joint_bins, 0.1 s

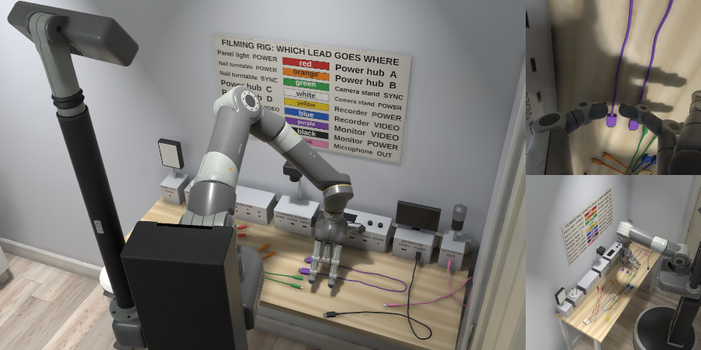R joints -3 69 -43 105 -92 -54 -65, 484 -240 31, -3 9 -100, -100 8 3, 15, tips 0 -20 158, 30 125 157, 0 18 161, -30 123 159. Torso joints 857. Base. Camera -809 -318 1312, 79 17 -59, 16 -99 -6

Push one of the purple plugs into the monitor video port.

126 129 131 130 131 131 128 25 128 128 128 128 128 128 128 128 128 128 128 128 128 128 128 128
